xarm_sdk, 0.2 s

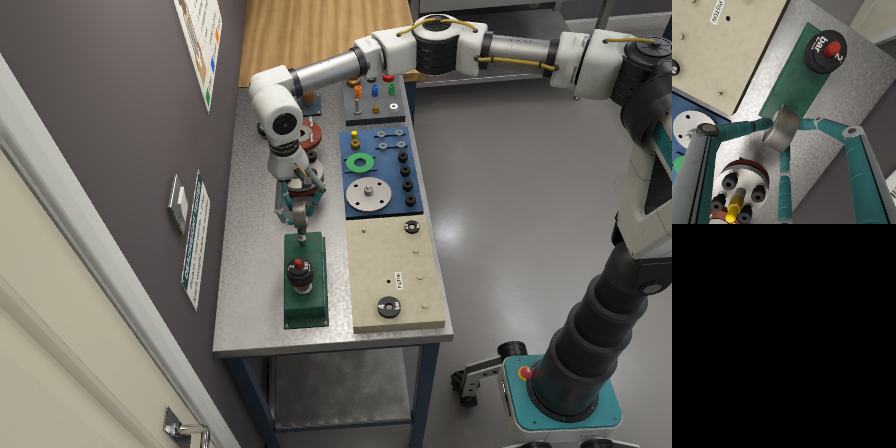R 694 -192 174, 0 0 -100, 100 2 0, 33, tips 0 -25 200, 19 13 200, -18 12 200. Base. Camera 565 634 1145, 3 -63 -78, -100 2 -6
arm.set_servo_cartesian([694.5, -191.5, 174.4, -179.9, 0.0, 90.9])
arm.set_gripper_position(163)
arm.move_thumb(0.0, -24.7, 200.0)
arm.move_index(18.6, 12.5, 200.2)
arm.move_middle(-18.4, 12.5, 199.9)
base.move(0.0, 0.0, 0.0)

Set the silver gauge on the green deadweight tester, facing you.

arm.set_servo_cartesian([696.6, -191.8, 166.3, -179.9, 0.0, 90.9])
arm.set_gripper_position(90)
arm.move_thumb(0.0, -3.0, 194.0)
arm.move_index(10.9, -1.3, 196.7)
arm.move_middle(-11.3, -2.1, 196.3)
base.move(0.0, 0.1, 0.0)
